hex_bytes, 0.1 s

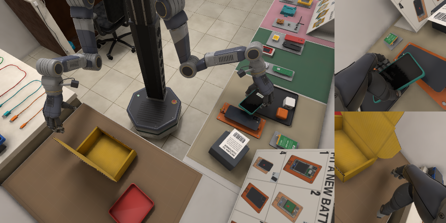R -483 673 364, 0 100 0, -24 0 -97, 96, tips 15 -12 123, 21 106 124, 4 106 125, -13 107 122, -28 104 102. L 390 716 470, -3 100 -4, -64 1 77, 70, tips 15 -6 124, 21 -91 125, 4 -91 125, -12 -91 122, -28 -88 109. Base. Camera 1639, -4 86 50, 100 5 0

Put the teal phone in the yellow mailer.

8008008008008008000008008008008008008008008008008008008008008008009138607BF8037FA87F6BF800800800800800800800800800800800800800800800800800800
